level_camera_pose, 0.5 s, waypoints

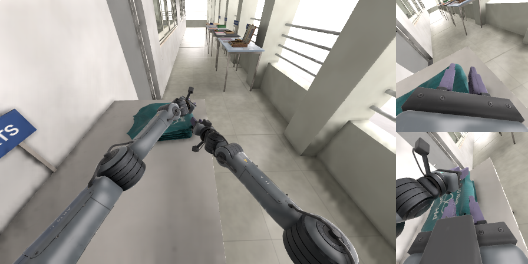R -8 428 557, -35 18 92, 84 50 22, 34. L -43 425 737, 20 37 91, 81 46 -37, 34. Base. Head 18 42. Camera 1355, 0 67 74, 100 0 0
R498607389465518592584550522034 L489606434520537591581546463034 B500500500 E500500

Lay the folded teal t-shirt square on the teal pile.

R505594381465519592588541525071 L496593426520537591585539465071
